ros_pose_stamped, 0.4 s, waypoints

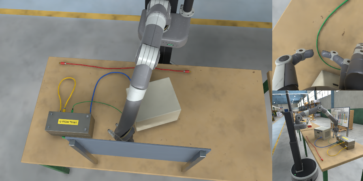R 730 -78 881, 5 -5 -100, -67 -74 0, 22, tips 0 -24 157, 30 122 159, 0 22 160, -30 125 157. Base. Camera 1023 94 2408, -39 -10 -91, -19 98 -3
pose: {position: {x: 0.7305, y: -0.0776, z: 0.8805}, orientation: {x: 0.933, y: -0.358, z: 0.032, w: 0.013}}
gripper: {position: 0.0223}
thumb: {thumb_x: 0.0000, thumb_y: -0.0238, thumb_z: 0.1574}
index: {index_x: 0.0303, index_y: 0.1224, index_z: 0.1591}
middle: {middle_x: 0.0000, middle_y: 0.0219, middle_z: 0.1599}
ring: {ring_x: -0.0303, ring_y: 0.1247, ring_z: 0.1569}
base: {forward: 0.0000, left: 0.0000, turn_left: 0.000}

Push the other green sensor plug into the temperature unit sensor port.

pose: {position: {x: 0.7304, y: -0.0788, z: 0.8552}, orientation: {x: 0.935, y: -0.352, z: 0.033, w: 0.013}}
gripper: {position: 0.0227}
thumb: {thumb_x: 0.0000, thumb_y: -0.0237, thumb_z: 0.1575}
index: {index_x: 0.0303, index_y: 0.1256, index_z: 0.1559}
middle: {middle_x: 0.0000, middle_y: 0.0220, middle_z: 0.1598}
ring: {ring_x: -0.0303, ring_y: 0.1242, ring_z: 0.1575}
